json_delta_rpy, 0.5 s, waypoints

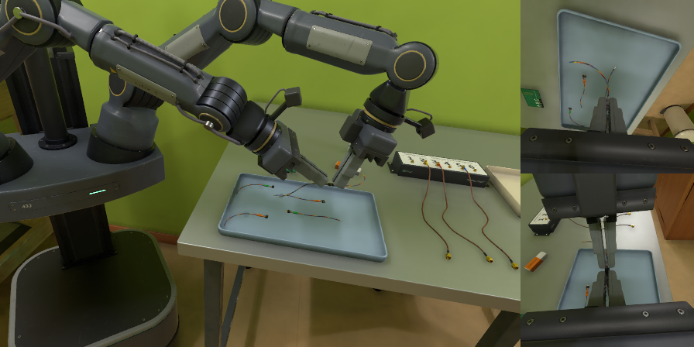R 516 418 95, 41 72 -56, 87 -50 0, 4. L 536 452 94, -15 -26 -95, 87 -50 0, 4. Camera 899 42 416, -72 46 -53, 50 86 8

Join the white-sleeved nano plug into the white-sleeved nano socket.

{"right": {"position": {"x": 6.4, "y": 10.8, "z": 0.1}, "rotation": {"roll": 0.1, "pitch": -0.1, "yaw": -0.1}, "grip": 0.00}, "left": {"position": {"x": -0.5, "y": -1.0, "z": -0.1}, "rotation": {"roll": -0.2, "pitch": 0.2, "yaw": -0.1}, "grip": 0.00}}
